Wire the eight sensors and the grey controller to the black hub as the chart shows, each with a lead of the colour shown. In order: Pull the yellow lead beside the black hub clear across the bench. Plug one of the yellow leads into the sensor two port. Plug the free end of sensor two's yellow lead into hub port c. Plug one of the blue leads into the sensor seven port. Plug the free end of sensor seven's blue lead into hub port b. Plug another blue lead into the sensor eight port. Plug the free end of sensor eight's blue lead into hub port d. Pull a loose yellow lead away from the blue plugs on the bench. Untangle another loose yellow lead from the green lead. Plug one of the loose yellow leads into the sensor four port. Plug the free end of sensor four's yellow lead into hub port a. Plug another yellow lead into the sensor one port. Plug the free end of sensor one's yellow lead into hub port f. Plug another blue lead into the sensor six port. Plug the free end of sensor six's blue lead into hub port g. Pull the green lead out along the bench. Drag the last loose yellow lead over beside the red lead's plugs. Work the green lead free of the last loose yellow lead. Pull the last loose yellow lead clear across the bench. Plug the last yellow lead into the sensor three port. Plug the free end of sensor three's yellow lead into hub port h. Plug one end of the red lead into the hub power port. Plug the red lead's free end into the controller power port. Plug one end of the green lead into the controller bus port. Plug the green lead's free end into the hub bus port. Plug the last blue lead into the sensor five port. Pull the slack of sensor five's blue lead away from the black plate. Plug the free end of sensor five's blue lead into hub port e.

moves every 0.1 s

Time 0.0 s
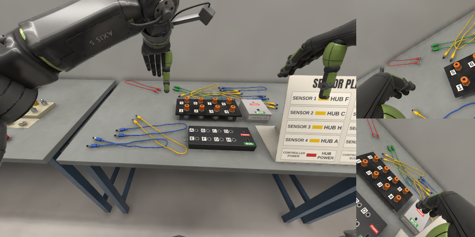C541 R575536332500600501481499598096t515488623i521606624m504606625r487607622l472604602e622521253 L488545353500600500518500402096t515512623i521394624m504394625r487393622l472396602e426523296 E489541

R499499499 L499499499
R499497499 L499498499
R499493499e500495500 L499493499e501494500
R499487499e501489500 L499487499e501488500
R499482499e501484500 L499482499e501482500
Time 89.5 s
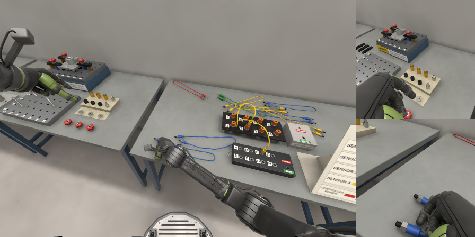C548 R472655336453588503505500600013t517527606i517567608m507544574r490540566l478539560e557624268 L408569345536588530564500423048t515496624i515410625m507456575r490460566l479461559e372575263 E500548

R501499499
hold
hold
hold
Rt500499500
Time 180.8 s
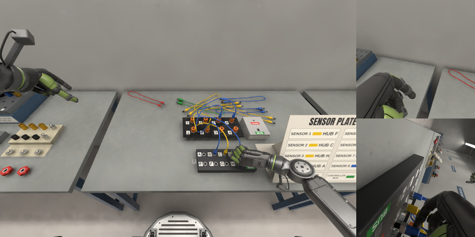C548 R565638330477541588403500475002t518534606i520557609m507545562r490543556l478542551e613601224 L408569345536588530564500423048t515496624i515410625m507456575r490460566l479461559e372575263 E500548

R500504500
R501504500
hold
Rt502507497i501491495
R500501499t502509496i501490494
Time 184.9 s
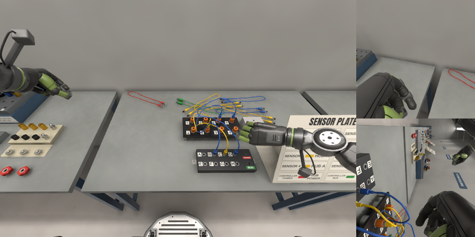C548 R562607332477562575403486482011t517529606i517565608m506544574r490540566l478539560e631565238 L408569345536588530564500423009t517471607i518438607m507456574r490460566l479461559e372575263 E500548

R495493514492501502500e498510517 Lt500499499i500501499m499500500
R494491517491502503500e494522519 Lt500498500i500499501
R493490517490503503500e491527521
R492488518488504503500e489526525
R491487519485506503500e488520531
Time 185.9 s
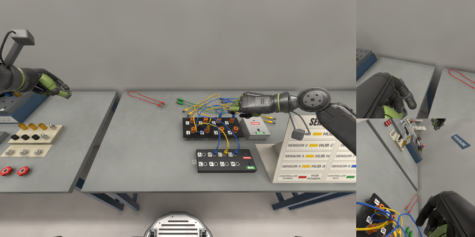C548 R556597346482588543405474514011t517529606i517565608m506544574r490540566l478539560e624577261 L408569345536588530564500423007t518469607i518437608m506456574r490460566l479461559e372575262 E500548

R500488500486512501500
R500487501486513501500
R500488501486513501500
R500488501487513501500
R500489500488514501500
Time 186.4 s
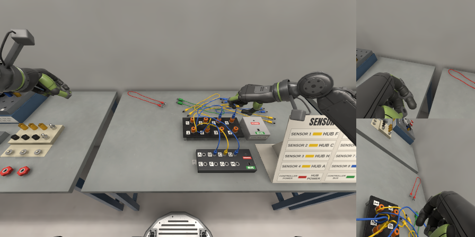C548 R557592346488597522412479543011t517529606i517565608m506544574r490540566l478539560e622574268 L408569345536588530564500423007t518469607i518437608m506456574r490460566l479461559e372575262 E500548

R500489500490515502500
R500489500491516502500
R500490499492517502500
R500490499493517502500
R500490500494517502500
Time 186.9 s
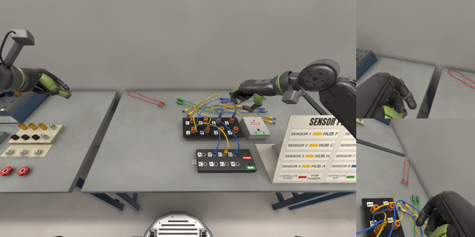C548 R556586346488599509431486571011t517529606i517565608m506544574r490540566l478539560e622571271 L408569345536588530564500423007t518469607i518437608m506456574r490460566l479461559e372575262 E500548

R500491500494517502500
R501491499493517502500
R501491500493517502500
R502490500494518502500
R503490499494518503500
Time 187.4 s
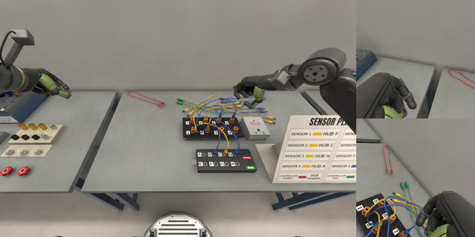C548 R557582346485599501458493591011t517529606i517565608m506544574r490540566l478539560e621568274 L408569345536588530564500423007t518469607i518437608m506456574r490460566l479461559e372575262 E500548

R506491498495517504500
R510491498497517504500
R515491498498518504500
R517492497499518505500
R520493497500518506500
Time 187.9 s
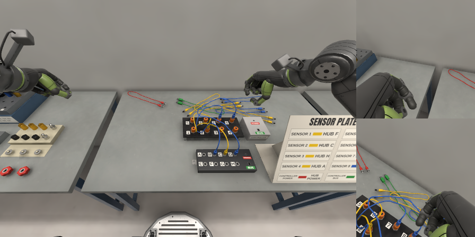C548 R562577346477597501491497600011t517529606i517565608m506544574r490540566l478539560e623566271 L408569345536588530564500423007t518469607i518437608m506456574r490460566l479461559e372575262 E500548

R521493497501517506500
R522492496501517505500
R522493496501517506500
R521493497501518506500
R521493497501518506500
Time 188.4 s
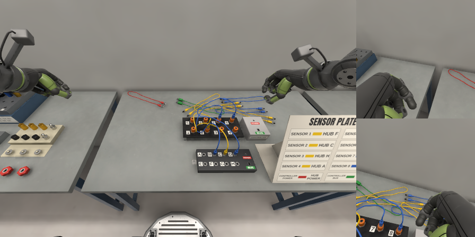C548 R574574345468594512525496597011t517529606i517565608m506544574r490540566l478539560e627562261 L408569345536588530564500423007t518469607i518437608m506456574r490460566l479461559e372575262 E500548

R521492496501517506500
R521492496501517505500
R521493496501518505500
R521493496501518506500
R518493497501515505500
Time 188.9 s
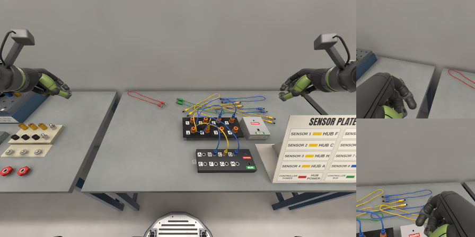C548 R585570344464590526556498583011t517529606i517565608m506544574r490540566l478539560e630558253 L408569345536588530564500423007t518469607i518437608m506456574r490460566l479461559e372575262 E500548

R513495498500511504500
R507497498500506502500
hold
R500499499
R500499499
hold
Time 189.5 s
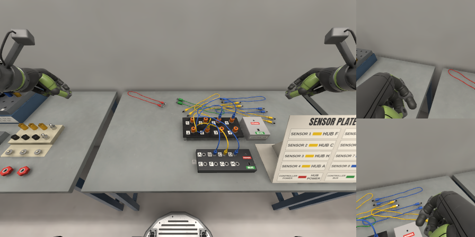C548 R589569344464588530564500577011t517529606i517565608m506544574r490540566l478539560e630557251 L408569345536588530564500423007t518469607i518437608m506456574r490460566l479461559e372575262 E500548

B501498499
B504492495
B507485491
B510478487
B513471483
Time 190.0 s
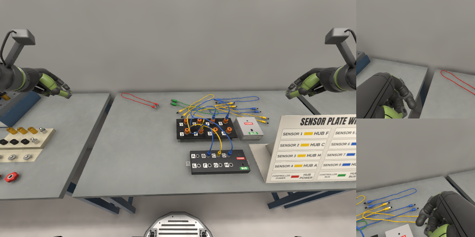C548 R590568344464588530564500577011t517529606i517565608m506544574r490540566l478539560e630557252 L408569345537588530564500423007t518469607i518437608m506456574r490460566l479461559e371575261 E500548

B516464479
B518458475
B520453472
B522449469
B524445467
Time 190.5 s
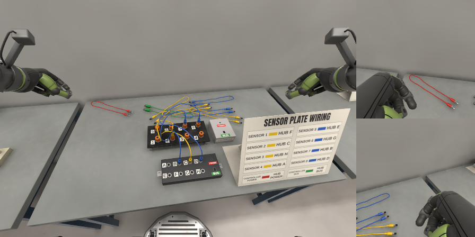C548 R589568344464588530564500577011t517529606i517565608m506544574r490540566l478539560e628557252 L408569345536588530564500423007t518469607i518437608m506456574r490460566l479461559e369575260 E500548

B525441465
B527438463
B527437462
B527436462
B528435462
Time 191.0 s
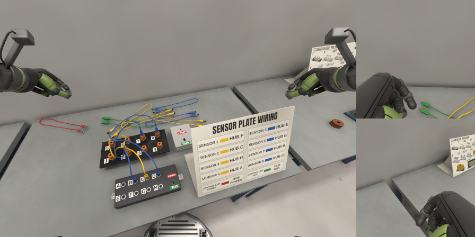C548 R589569344464588530564500577011t517529606i517565608m506544574r490540566l478539560e627557251 L408569345536588530564500423007t518469607i518437608m506456574r490460566l479461559e368575258 E500548

B528435462
B527437462
B525440464
B524443466
B523446468
